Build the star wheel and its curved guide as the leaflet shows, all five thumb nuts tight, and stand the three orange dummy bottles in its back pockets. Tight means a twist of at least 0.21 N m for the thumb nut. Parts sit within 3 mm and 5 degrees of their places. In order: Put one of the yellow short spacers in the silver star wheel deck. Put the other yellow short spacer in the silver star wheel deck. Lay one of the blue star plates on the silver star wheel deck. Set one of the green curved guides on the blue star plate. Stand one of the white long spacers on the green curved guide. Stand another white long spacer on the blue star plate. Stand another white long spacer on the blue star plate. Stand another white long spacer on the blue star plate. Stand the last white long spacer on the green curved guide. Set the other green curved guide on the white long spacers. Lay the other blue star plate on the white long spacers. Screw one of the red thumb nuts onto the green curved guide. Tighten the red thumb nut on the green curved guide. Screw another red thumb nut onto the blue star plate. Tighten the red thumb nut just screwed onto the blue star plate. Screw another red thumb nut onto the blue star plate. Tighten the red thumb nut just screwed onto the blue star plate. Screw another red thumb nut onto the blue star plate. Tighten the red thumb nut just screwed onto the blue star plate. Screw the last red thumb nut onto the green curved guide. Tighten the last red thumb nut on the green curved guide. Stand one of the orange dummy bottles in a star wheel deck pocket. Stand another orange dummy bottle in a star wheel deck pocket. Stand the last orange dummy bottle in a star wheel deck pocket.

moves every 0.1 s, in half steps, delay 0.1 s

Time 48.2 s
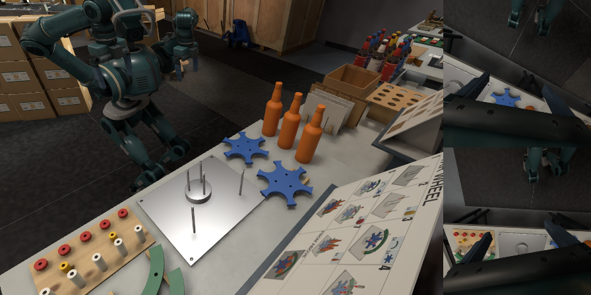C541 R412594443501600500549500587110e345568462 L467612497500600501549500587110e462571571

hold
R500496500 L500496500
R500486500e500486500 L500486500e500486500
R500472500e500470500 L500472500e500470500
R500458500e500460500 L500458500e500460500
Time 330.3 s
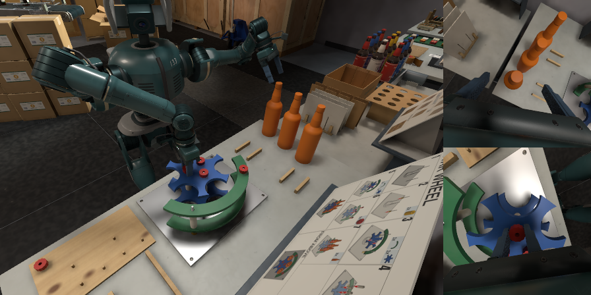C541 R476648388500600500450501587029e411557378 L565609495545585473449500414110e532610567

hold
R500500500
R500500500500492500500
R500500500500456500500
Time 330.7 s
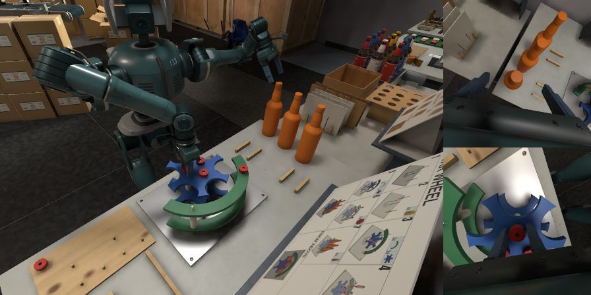C541 R476648388500600499450500586038e411557378 L565609495545585473449500414110e532610567

R500500500502418500500
R500500500502398500500
R500500500500394500500
R500500500500394500500
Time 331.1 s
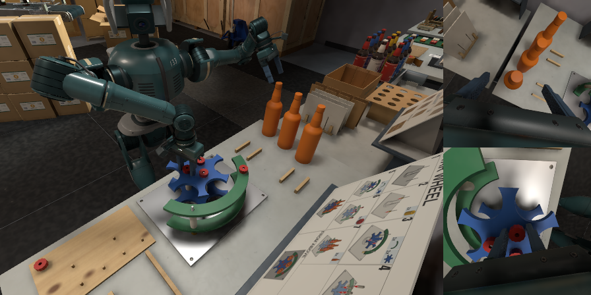C541 R476648387499600500409500542038e410561375 L565609495545585473449500414110e532610567

R500500500500396500500
R500500500502396500500
R500500500502394500500e493518489
R500500498500394500500
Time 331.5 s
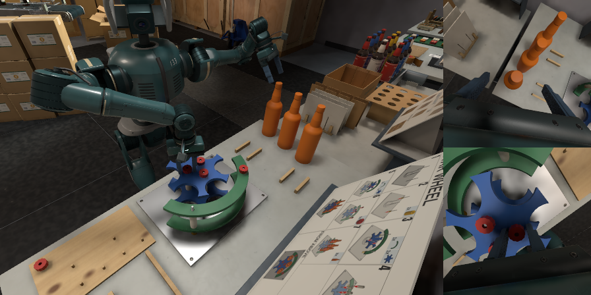C541 R476648388499600500403499476038e408567371 L565609495545585473449500414110e532610567

R502500500500394500500
R500500500502396500500
R500500500502396500500e497514494
R500500500500394500500
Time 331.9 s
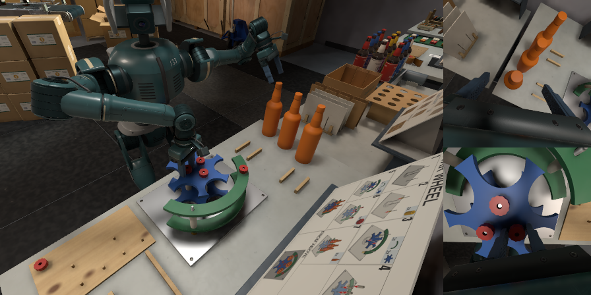C541 R476648387499600500457500410038e407571369 L565609495545585473449500414110e532610567

R500500502500394500500
R500500500502396500500
R500500498502396500500
R500502500502394500500e497512496
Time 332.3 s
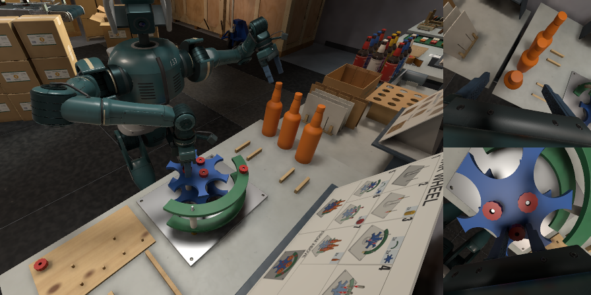C541 R476648388499600500534500406038e407574368 L565609495545585473449500414110e532610567

R500500500500394500500
R500500500500394500500
R500500500502402500500
R500500500502438500500
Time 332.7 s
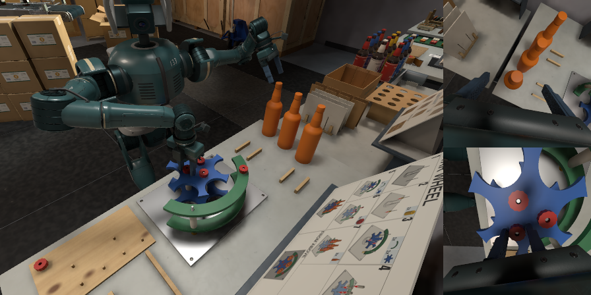C541 R476648387499600499590500457038e406577367 L565609495545585473449500414110e532610567

R500500500500478500500
hold
hold
R500500500500500500462
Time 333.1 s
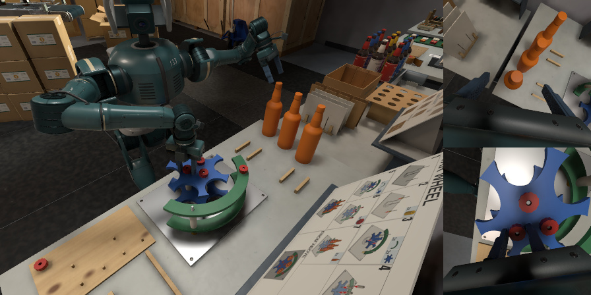C541 R476648387499600499597500474038e406579366 L565609495545585473449500414110e532610567

hold
hold
hold
R500500500500524500500
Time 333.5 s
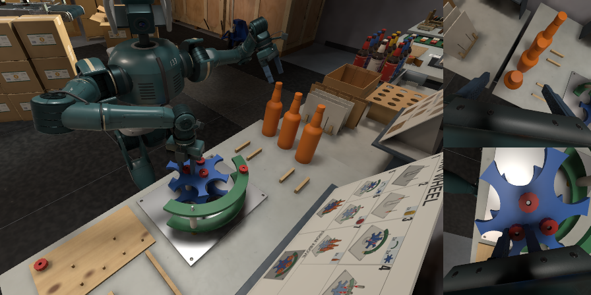C541 R476648387500600499597500474029e406579366 L565609495545585473449500414110e532610567

R500500500500568500500e501486504
R500500500500598500500
R500500500500608500500
R500500500498610500500
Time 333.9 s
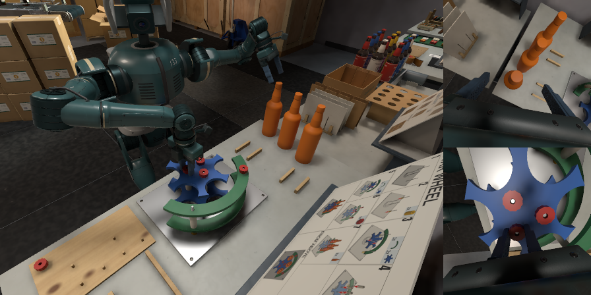C541 R476648387499600500578500437029e406577367 L565609495545585473449500414110e532610567

R500500500498610500500e505482507
R500500500498610500500
R500500500498610500500e505478509
R500500498498610502500
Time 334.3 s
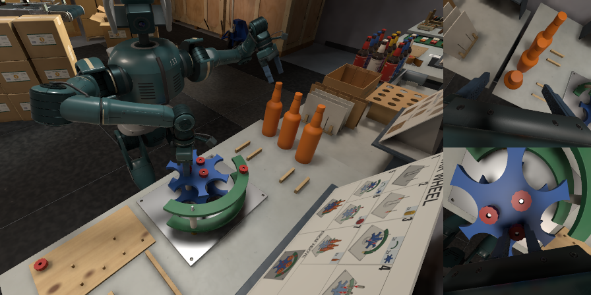C541 R476648388500600500497500400029e406574368 L565609495545585473449500414110e532610567

R500500498498610502500
R500500498498610502500
R500500498498610502500e508474513
R500500498498608502500
